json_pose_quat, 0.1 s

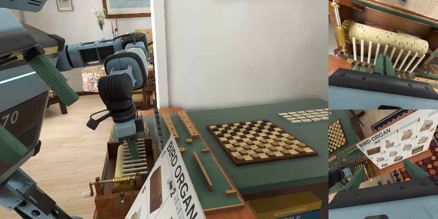R 402 -294 365, 49 11 -87, 3 -99 -11, 110. L 422 11 113, 13 3 -99, -21 98 1, 5. Base. Camera 561 -511 453, -8 93 -36, 100 7 -5
{"right": {"position": [0.402, -0.294, 0.365], "rotation": [0.055, -0.966, 0.001, -0.254], "gripper": 0.110}, "left": {"position": [0.422, 0.011, 0.113], "rotation": [0.068, -0.106, 0.992, 0.010], "gripper": 0.005}, "base": [0.000, 0.000, 0.000]}

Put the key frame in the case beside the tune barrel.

{"left": {"position": [0.423, 0.011, 0.113], "rotation": [0.068, -0.106, 0.992, 0.009], "gripper": 0.000}}
